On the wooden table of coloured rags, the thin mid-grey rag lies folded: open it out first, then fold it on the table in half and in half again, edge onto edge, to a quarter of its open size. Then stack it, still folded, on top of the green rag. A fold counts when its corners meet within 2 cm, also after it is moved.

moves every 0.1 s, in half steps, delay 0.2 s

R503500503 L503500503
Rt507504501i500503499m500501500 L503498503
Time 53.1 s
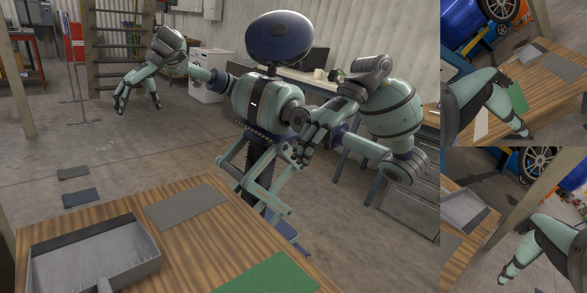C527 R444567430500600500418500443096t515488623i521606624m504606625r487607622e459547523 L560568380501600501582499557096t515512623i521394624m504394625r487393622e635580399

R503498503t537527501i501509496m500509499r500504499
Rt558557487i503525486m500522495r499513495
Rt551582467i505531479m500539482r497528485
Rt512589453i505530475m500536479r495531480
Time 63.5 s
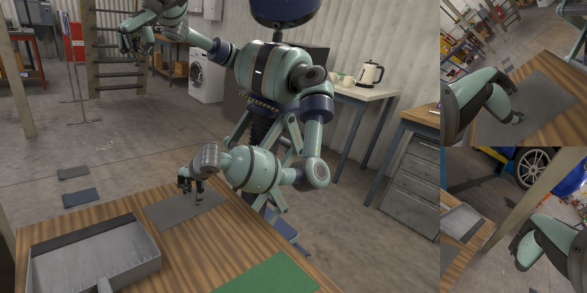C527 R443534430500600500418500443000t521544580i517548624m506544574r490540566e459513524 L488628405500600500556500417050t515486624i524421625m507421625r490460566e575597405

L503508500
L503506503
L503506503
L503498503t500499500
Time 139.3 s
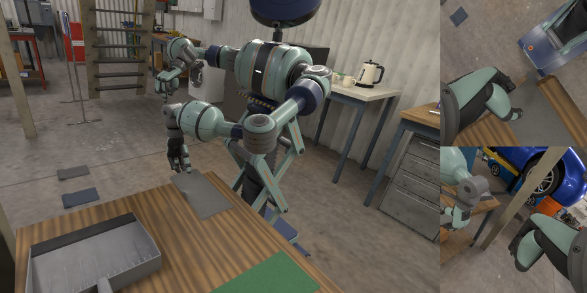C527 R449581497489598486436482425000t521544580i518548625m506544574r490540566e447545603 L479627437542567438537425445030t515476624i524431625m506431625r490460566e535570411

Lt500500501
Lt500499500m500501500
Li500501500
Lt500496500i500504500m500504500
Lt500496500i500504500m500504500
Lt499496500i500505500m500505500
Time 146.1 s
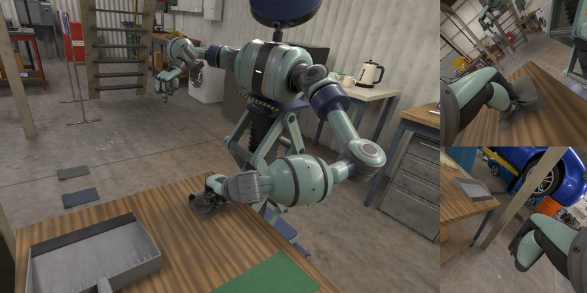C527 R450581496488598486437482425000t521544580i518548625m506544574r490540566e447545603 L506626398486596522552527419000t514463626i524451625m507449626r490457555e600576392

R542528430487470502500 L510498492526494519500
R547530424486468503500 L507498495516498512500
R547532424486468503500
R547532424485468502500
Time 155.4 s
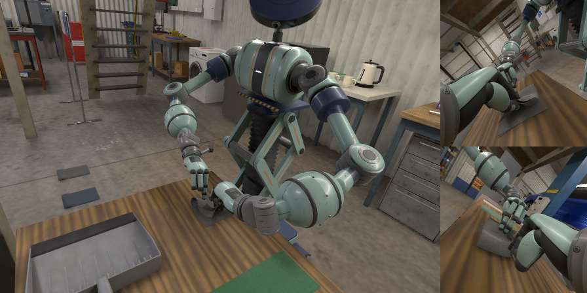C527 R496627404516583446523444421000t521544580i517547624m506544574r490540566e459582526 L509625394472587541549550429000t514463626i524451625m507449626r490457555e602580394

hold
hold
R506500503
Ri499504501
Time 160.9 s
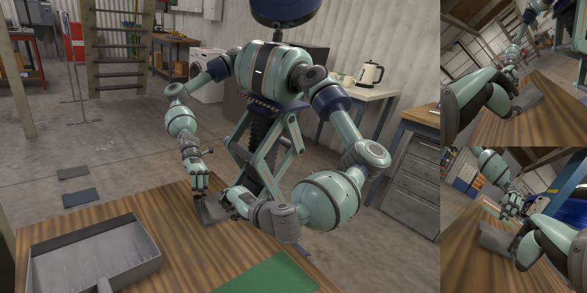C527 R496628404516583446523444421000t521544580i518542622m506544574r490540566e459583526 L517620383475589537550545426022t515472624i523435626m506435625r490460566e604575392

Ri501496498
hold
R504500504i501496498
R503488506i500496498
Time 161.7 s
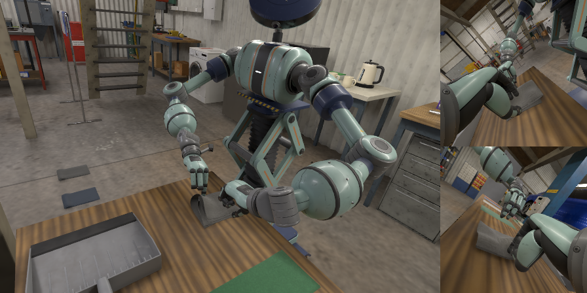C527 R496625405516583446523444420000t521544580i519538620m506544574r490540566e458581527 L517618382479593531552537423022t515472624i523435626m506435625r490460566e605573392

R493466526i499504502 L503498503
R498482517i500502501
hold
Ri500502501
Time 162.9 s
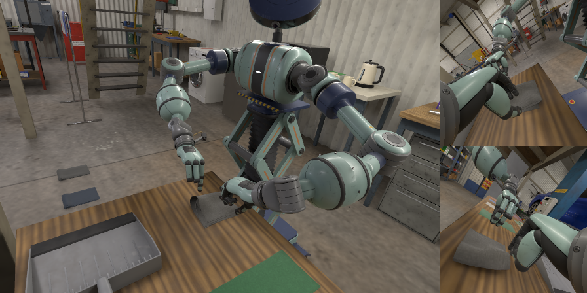C527 R492616399519587455532451419000t521544580i518548625m506544574r490540566e457554516 L518618386482595525570530435024t515473624i523434626m506434625r490460566e614569392

R508530459513488506500e597536423 L511496521498468487500e494500497
R514540470509490505500e581578447 L512500522498468487500e513486501
R513544485506494503500e559590470 L512500522495468487500
R508538500e534586493 L512496522495468487500
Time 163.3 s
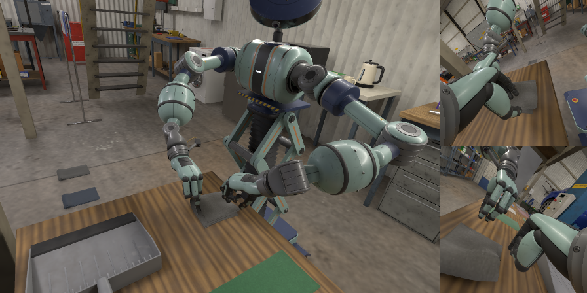C527 R492620387518592466543461419000t521544580i518548625m506544574r490540566e476545496 L520618390488597520586520452024t515473624i523434626m506434625r490460566e622562394

R502522510e517562499 L511498524497468486500
Re514538499 L510500522498468485500
R503498508 L508500521498466485500
L511502521497466486500
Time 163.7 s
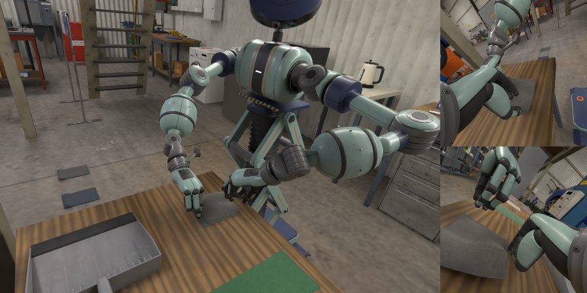C527 R493627385518593468545463419000t521544580i518548625m506544574r490540566e482557493 L523618394495599514596509475024t515473624i523434626m506434625r490460566e628554395

L511502521497468486500
L510504522497468486500
L507504522497466486500
L507504520497466486500
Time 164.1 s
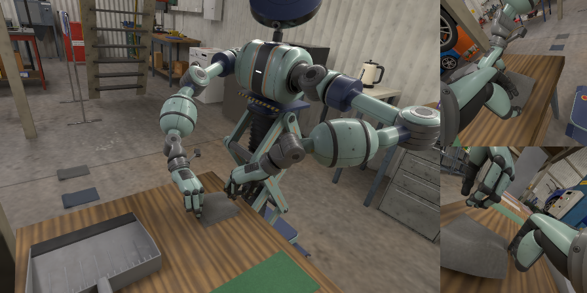C527 R493628385518593468545463419000t521544580i518548625m506544574r490540566e482557493 L525618398503599511600497499024t515473624i523434626m506434625r490460566e630551396

L508506518498466485500
L509506519498466485500
L508506521497466486500
L507506520497468486500
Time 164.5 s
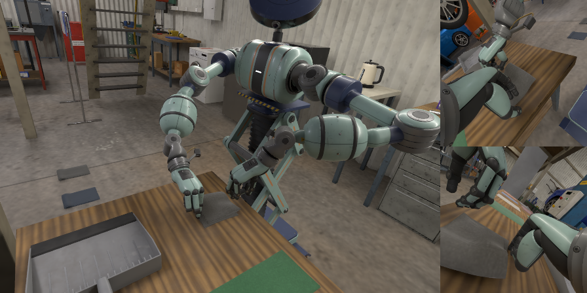C527 R493628385518593468545463419000t521544580i518548625m506544574r490540566e482557493 L526620402511599511596486524024t515473624i523434626m506434625r490460566e628553395

L507512520497470486500
L505518518497474489500
L503526514498484493500
L502532507
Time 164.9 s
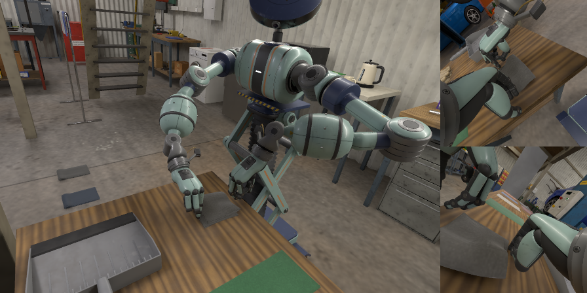C527 R493628385518593467545463419000t521544580i518548625m506544574r490540566e482557493 L527622407519597512586478547024t515473624i523434626m506434625r490460566e623559393

L502526504
hold
hold
hold
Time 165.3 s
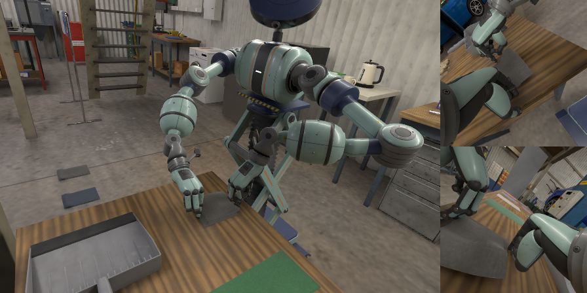C527 R493628385518593467545463419000t521544580i518548625m506544574r490540566e482557493 L527628408521597512583476551024t515473624i523434626m506434625r490460566e620564393

hold
hold
R502496510
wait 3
R505498510
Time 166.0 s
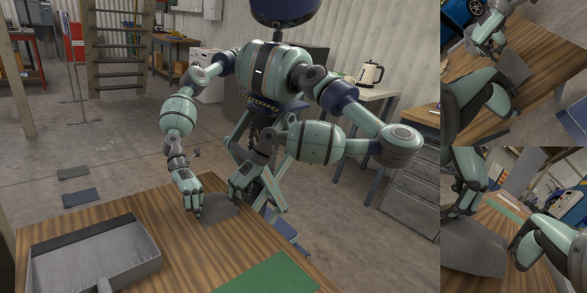C527 R493627385518593467545463419000t521544580i518548625m506544574r490540566e482557493 L527628408521597512583476550024t515473624i523434626m506434625r490460566e620564393

R506502508499502501500
R506506508
R505506510
R505506513
R505506513
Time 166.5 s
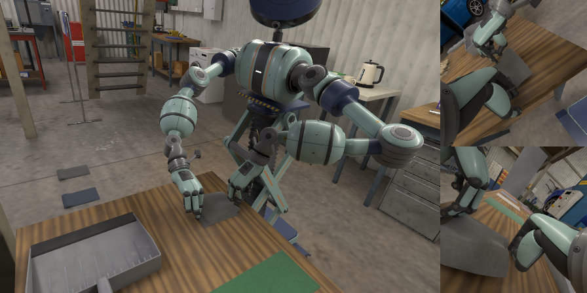C527 R493629385518593467544462418000t521544580i518548625m506544574r490540566e482558493 L527628408521597512583476550024t515473624i523434626m506434625r490460566e620564393

R503504511
R505496510
hold
hold
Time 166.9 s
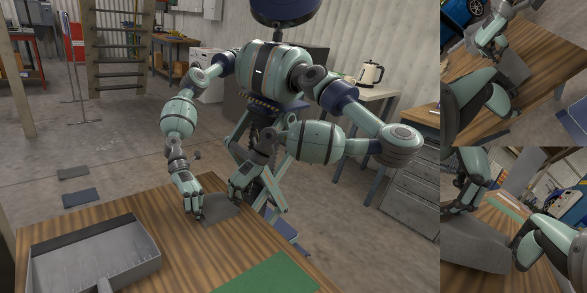C527 R493630385518593467544462419000t521544580i517548625m506544574r490540566e482559494 L527628408521597512583476550024t515473624i523434626m506434625r490460566e620564393

hold
L503498503
Ri499500500
L500498500
L497498497
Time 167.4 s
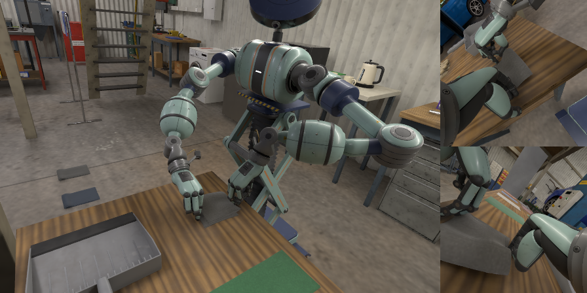C527 R493630385518593467544462419000t521544580i518548625m506544574r490540566e482558494 L527628408521597512583476550024t515473624i523434626m506434625r490460566e620564393

L494500495
R505496510 L494500495
L494498495
L494498495
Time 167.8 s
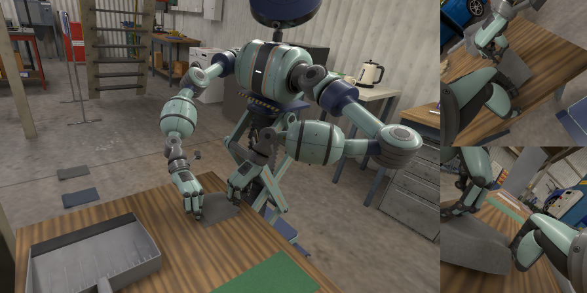C527 R493630385518593467544463419000t521544580i517548625m506544574r490540566e482558494 L526628407521597512583476550024t515473624i523434626m506434625r490460566e619564393

L494498495
L494498495
L496500496
hold
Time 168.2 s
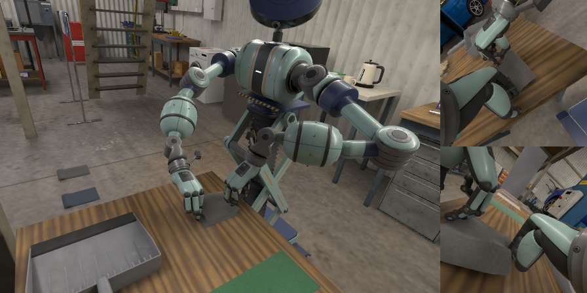C527 R493629385518593467544463419000t521544580i517548625m506544574r490540566e482558494 L524627406521597512583476550024t515473624i523434626m506434625r490460566e618565393

hold
hold
L506498503
L509498505
L510498507
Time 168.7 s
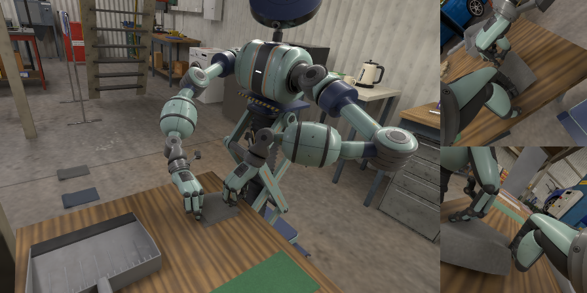C527 R493629385518593467544463419000t521544580i517548625m506544574r490540566e482558494 L524628405521597512583476550024t515473624i523434626m506434625r490460566e617566393

L512498508
L512498508
L510500507
L507504504
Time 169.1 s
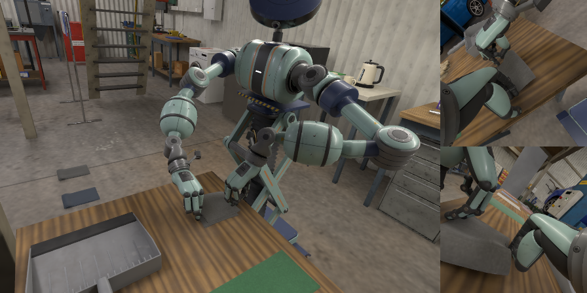C527 R493629385518593467544463419000t521544580i517548625m506544574r490540566e482558494 L525627406521597512583476551024t515473624i523434626m506434625r490460566e618565393

L504506501
L503506500
L501506501
L503506503
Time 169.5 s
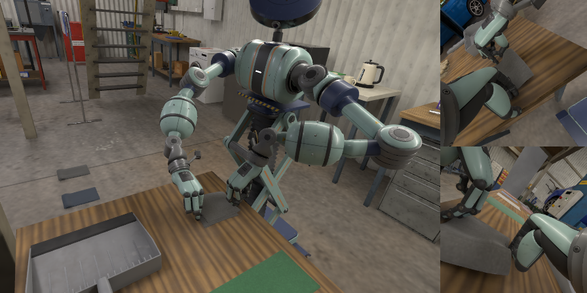C527 R493629385518593467544462419000t521544580i517548625m506544574r490540566e482558494 L526628407521597512583476550024t515473624i523434626m506434625r490460566e619565393

L504498501
Li501498500
hold
hold
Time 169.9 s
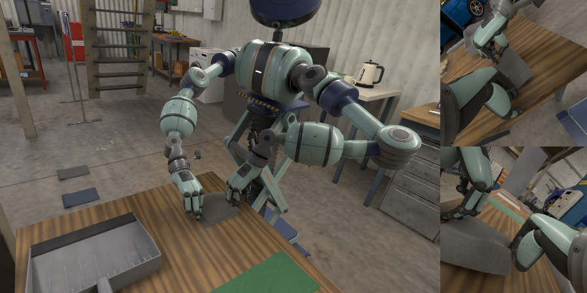C527 R493629385518593467544462419000t521544580i517548625m506544574r490540566e482558494 L526629407520597512583476550024t515473624i523434625m506434625r490460566e619565393

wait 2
L500498500
L497496497
L494496495i500501500
L494498495
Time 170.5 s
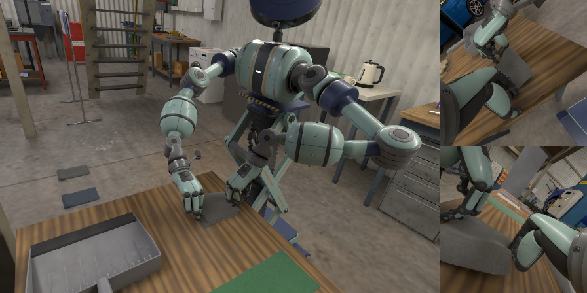C527 R493629385518593467544463419000t521544580i517548625m506544574r490540566e482558494 L526629407521597512583476550024t515473624i524433625m506434625r490460566e619565393

L491500495
L491500495
L494498495
L497498497
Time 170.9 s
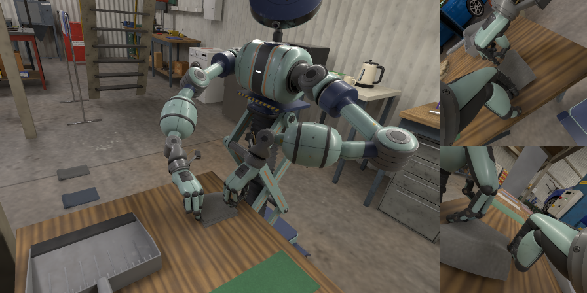C527 R493629385518593467544463419000t521544580i517548625m506544574r490540566e482558494 L524628405521597512583476550024t515473624i524434625m506434625r490460566e617566393

L499498499
hold
hold
hold
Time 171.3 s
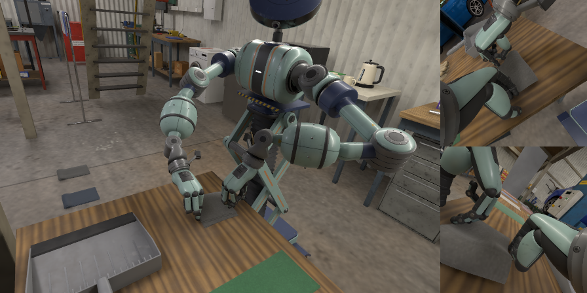C527 R493629385518593467544462419000t521544580i517548625m506544574r490540566e482558494 L523628404521597512583476550024t515473624i524434625m506434625r490460566e616567393

R498468511 Lt500503500i500496500m500496500
R489440515 L504496501t500507500i500493500m500493500
R475428531 L507482507t500510500i500490500m500490500
R464428548500502500500 L506464511497500503500t500511500i500488500m500489500
R453430563500504500500 L492450512495500509500t500509500m500491500
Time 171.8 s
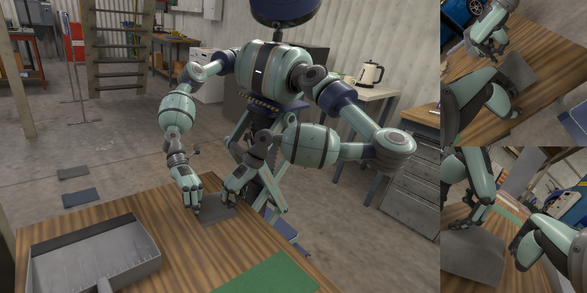C527 R492623386517593467544463419000t521544580i517548625m506544574r490540566e478552495 L523628404521597512583476550029t515475625i524431625m506431625r490460566e616567393

R452440573501508499500 L472446510491498516500
R453444579504518498500 L452462505489498517500
R459448581506528500500 L436480502489498517500
R462456590506534500500 L429486501489498517500
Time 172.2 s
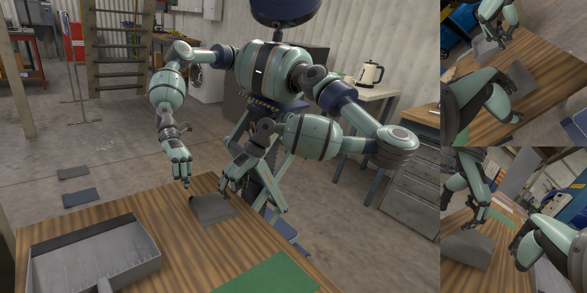C527 R482609398516593466541463417000t521544580i517548625m506544574r490540566e464535507 L520619406514599509584484552052t515487625i524420625m507419625r490460566e616565392

R469468596507534498500 L432492500491498516500
R474474600507532498500e466472579 L450514501493500510500
R475474602507534498500e459494593 L469536499
R477476606508534500500e461506597 L488542495
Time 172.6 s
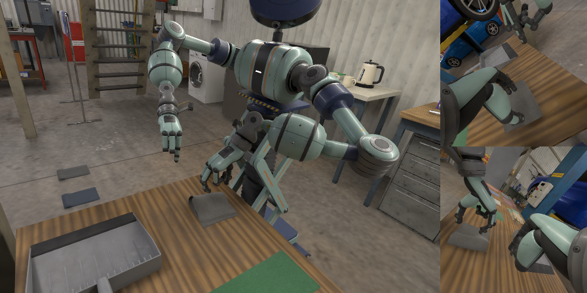C527 R472599417508594467520466408000t521544580i517548625m506544574r490540566e454520526 L504616406502600501584498554053t515487625i524419625m507419625r490460566e605573392

R478478604508532500500e476498586 L501532496
R479480603507532498500e487490580 L507518498
R479478600507534498500
R476476600508534500500
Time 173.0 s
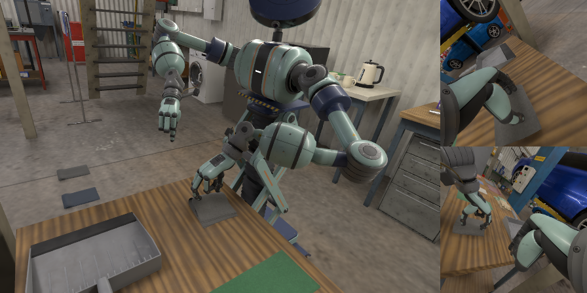C527 R466593440501595470495470405000t521544580i517548625m506544574r490540566e445520550 L500624405500600500585500553053t515487625i524419625m507419625r490460566e602577393

R475476599508532500500
R474476600507534498500
R475476599507534498500e515480570
R476476597508532500500e516484569
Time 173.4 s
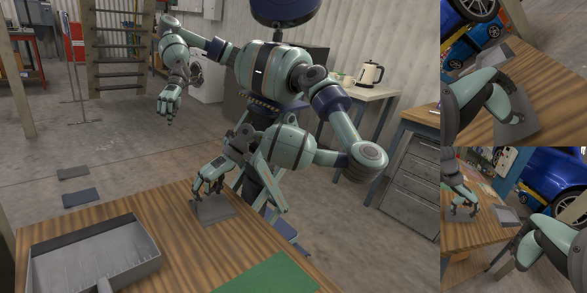C527 R460588462495597475471475408000t521544580i517548625m506544574r490540566e444517571 L500624405500600500585500553053t515487625i524419625m507418625r490460566e603577393

R477476593508532500500e512508570
R478480583507528498500e513516560
R479484570506524500500
R484486553504520501500
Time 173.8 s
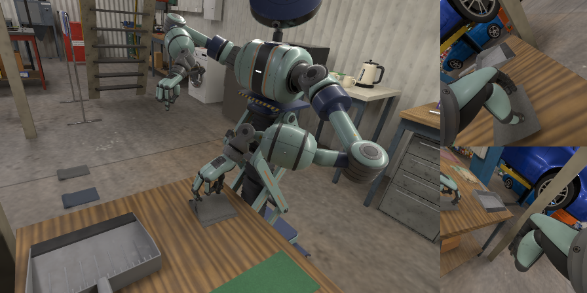C527 R454583484490598482448479417000t521544580i517548625m506544574r490540566e448516590 L501624405500600500585500553053t515487625i524419625m507418625r490460566e603577393

R490488537503514500500
R497492521503508500500
hold
hold
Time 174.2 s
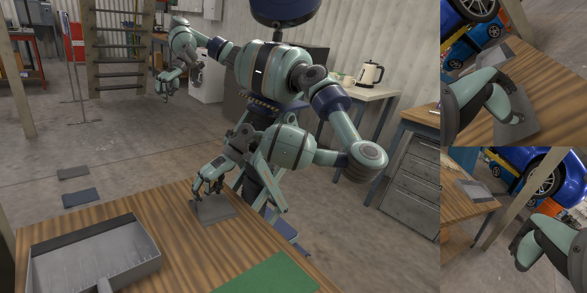C527 R450580496488598486437482425000t521544580i517548625m506544574r490540566e451518601 L500624405500600500585500553053t515487625i524419625m507418625r490460566e603577393

hold
hold
hold
L503502500
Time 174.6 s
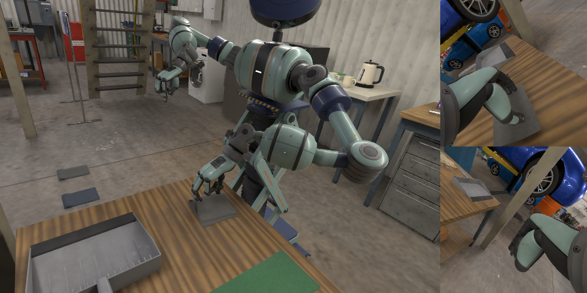C527 R450580497488598487436483426000t521544580i517548625m506544574r490540566e452517602 L500624405500600500585500553053t515487625i524419625m507418625r490460566e603577393

L503506497500498500500
L503510497
L504510498
L504508498
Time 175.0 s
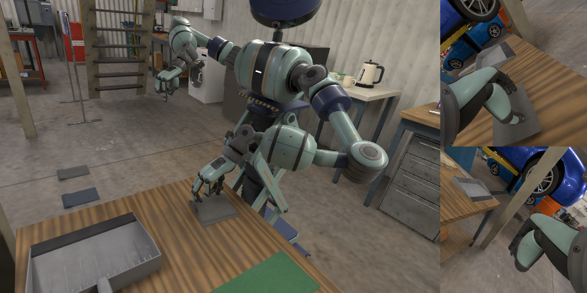C527 R450580497488598487436482426000t521544580i517548625m506544574r490540566e452517602 L500625404500600500584500554053t515487625i524419625m507418625r490460566e603577393

L504508498
L503508500
L503508500
L503510503
